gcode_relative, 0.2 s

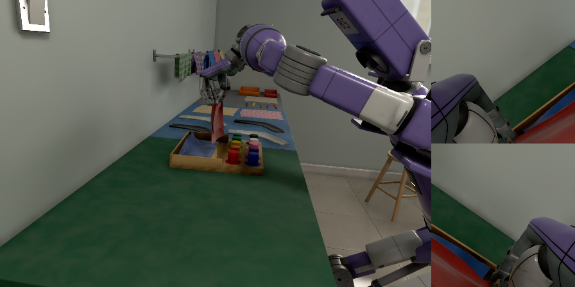R 626 -346 189, 1 6 -100, 100 6 2, 0, tips 16 34 123, 21 44 124, 5 42 123, -13 47 122. L 619 -141 215, 2 7 -100, -100 -1 -2, 0, tips 17 -31 124, 21 -44 124, 4 -43 123, -13 -47 122. Base. Camera 467 855 385, 12 -95 -29, -99 -14 6

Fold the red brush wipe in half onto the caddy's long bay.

T1 G91 G1 X2.0 Y1.5 Z-4.5 A-0.5 B-0.2 C0.3 S0.0
T2 G91 G1 X1.0 Y1.9 Z-9.5 A-0.4 B0.1 C0.5 S0.0
